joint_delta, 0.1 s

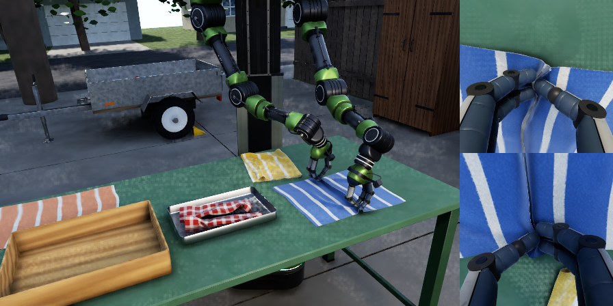R joints -46 28 56 37 -73 102, 435 229 25, 2 -3 -100, 43 -90 4, 0, tips 0 -5 142, 12 8 144, -12 9 145. L joints 16 31 51 36 -77 93, 647 326 24, -3 6 -100, 44 -90 -7, 0, tips 0 6 142, 12 -9 144, -12 -7 144. Torso joints 698. Base. Camera 1707 -30 673, -92 -7 -39, -6 100 -5

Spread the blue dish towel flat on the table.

R501496528496481515500t500506497i500494498m500494497 L499493533497479517500t500493497i500506497m500505497 B500500500
